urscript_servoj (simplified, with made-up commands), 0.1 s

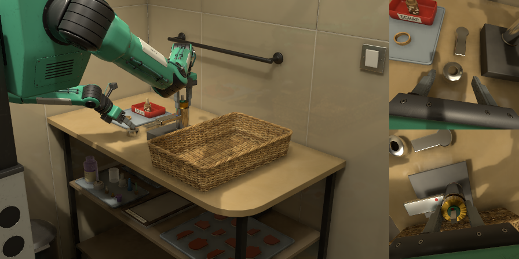R joints 55 -8 -50 48 34 -93 137, 689 59 148, 0 -1 -100, 99 -11 0, 46. L joints 3 37 -39 109 -4 -53 -128, 534 231 60, 71 -4 -71, -5 -100 1, 76. Torso joints 815. Base. Camera -595 -1286 771, 66 66 -37, 71 -71 0
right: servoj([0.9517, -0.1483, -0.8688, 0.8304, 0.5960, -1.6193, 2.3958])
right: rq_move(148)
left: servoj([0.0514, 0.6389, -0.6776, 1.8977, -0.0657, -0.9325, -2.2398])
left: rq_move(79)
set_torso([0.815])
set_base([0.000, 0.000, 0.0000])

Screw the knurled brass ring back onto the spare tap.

right: servoj([0.9309, -0.1717, -0.8047, 0.8287, 0.5278, -1.6390, 2.7176])
right: rq_move(171)
set_base([0.000, 0.000, 0.0004])
